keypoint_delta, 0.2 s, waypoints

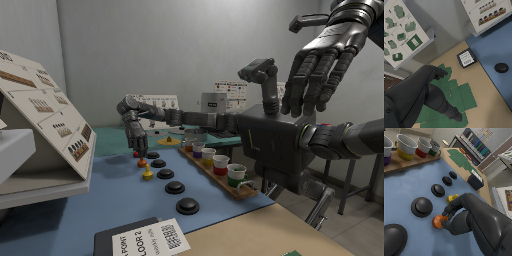R -202 272 706, 5 100 -6, 57 -8 -82, 6, tips 15 35 124, 24 57 126, 7 54 126, -10 40 62, -21 40 56. L 202 24 314, 0 100 0, 82 0 57, 96, tips 15 12 123, 21 -106 124, 4 -106 125, -13 -107 122, -28 -104 102. Base. Camera 327, 1 21 98, 100 -3 0

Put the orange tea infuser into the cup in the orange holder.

R502480501503500495496501505t500505499i500498500m500497499r499501499l500500499 L500500500 B500500500
